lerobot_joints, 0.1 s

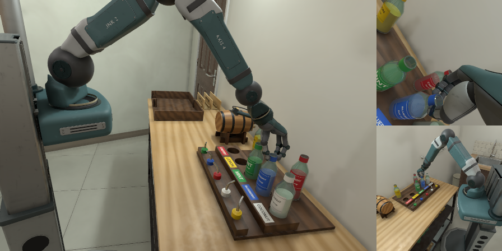R joints 34 43 99 -1 -23, 581 -350 186, -6 -24 -97, 96 -27 0, 20, tips 15 29 124, 24 64 125, 6 64 125. Torso joints 781. Base. Camera -22 -701 540, 53 75 -39, 83 -55 8
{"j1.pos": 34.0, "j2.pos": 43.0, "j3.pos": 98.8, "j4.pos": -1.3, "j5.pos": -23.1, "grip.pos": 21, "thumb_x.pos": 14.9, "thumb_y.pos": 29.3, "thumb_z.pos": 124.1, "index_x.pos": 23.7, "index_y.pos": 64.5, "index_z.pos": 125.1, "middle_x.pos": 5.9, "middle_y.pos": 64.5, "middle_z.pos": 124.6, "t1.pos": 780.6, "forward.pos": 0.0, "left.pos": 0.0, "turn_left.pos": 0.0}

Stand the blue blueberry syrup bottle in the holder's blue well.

{"j1.pos": 34.4, "j2.pos": 43.2, "j3.pos": 97.8, "j4.pos": 0.5, "j5.pos": -16.5, "grip.pos": 6, "thumb_x.pos": 15.3, "thumb_y.pos": 45.2, "thumb_z.pos": 119.5, "index_x.pos": 22.5, "index_y.pos": 56.7, "index_z.pos": 122.9, "middle_x.pos": 5.7, "middle_y.pos": 56.7, "middle_z.pos": 121.7, "t1.pos": 780.7, "forward.pos": 0.0, "left.pos": 0.0, "turn_left.pos": 0.0}
